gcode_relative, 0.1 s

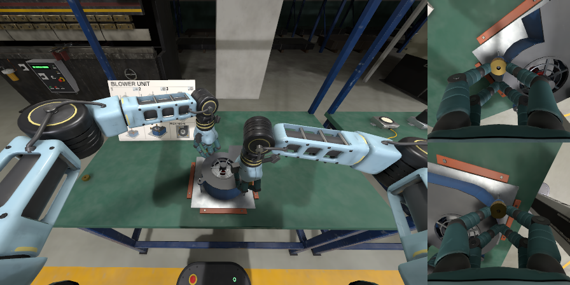R 370 -102 109, 0 0 -100, -97 -25 0, 19, tips 18 -18 129, 19 17 130, -19 6 130, -19 -3 130. L 508 29 111, -1 0 -100, -55 -83 0, 18, tips 20 17 130, 19 -18 131, -19 -3 130, -19 6 130. Base. Head 0 46. Camera 135 -1 551, 69 0 -72, 0 -100 0

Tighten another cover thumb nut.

T1 G91 G1 X1.4 Y-0.1 Z0.0 A-0.2 B0.0 C-4.3 S3.9
T2 G91 G1 X0.8 Y1.3 Z0.0 A0.0 B0.0 C-4.5 S3.2
